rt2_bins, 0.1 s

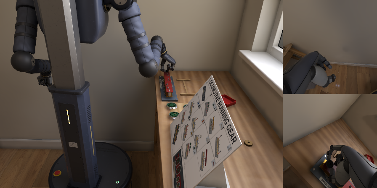R 369 -422 812, -6 12 -99, 38 -92 -14, 7, tips 5 31 107, 30 62 108, 6 45 70, -10 42 62, -22 41 56. L 204 317 706, 0 0 -100, -70 -72 0, 10, tips 15 -29 124, 15 -64 126, 6 -44 74, -10 -40 66, -22 -39 59. Base. Camera -1017 -492 1418, 86 14 -49, 17 -99 1

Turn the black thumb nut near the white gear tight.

0 128 128 128 128 128 128 255 130 130 127 126 126 127 128 128 128 128 128 128 128 128 128 128 128 128 128 128 128 228 128 128 128 128 128 128 128 128 128 128 128 128 128 128 128 128 128 128
